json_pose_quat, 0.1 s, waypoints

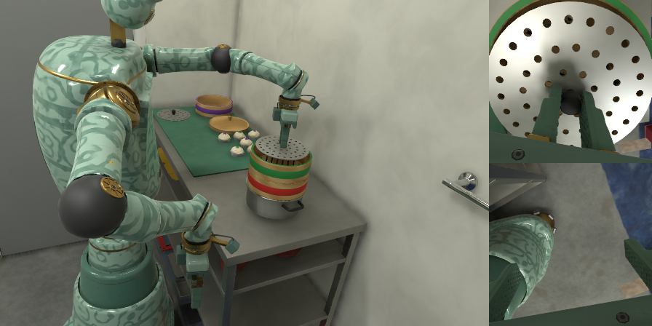R 239 -382 892, -1 0 -100, 1 -100 0, 110. L 541 -12 1104, 1 0 -100, -17 -99 0, 20. Base. Camera 178 -1012 1579, 21 86 -47, 98 -18 10
{"right": {"position": [0.239, -0.382, 0.892], "rotation": [0.001, 1.000, 0.004, -0.004], "gripper": 0.110}, "left": {"position": [0.541, -0.012, 1.104], "rotation": [0.001, 0.996, -0.084, 0.004], "gripper": 0.020}, "base": [0.000, 0.000, 0.000]}

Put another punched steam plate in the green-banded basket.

{"right": {"position": [0.239, -0.381, 0.893], "rotation": [0.000, 1.000, 0.000, 0.000]}, "left": {"position": [0.541, -0.007, 1.058], "rotation": [0.002, 0.996, -0.084, 0.005], "gripper": 0.000}}
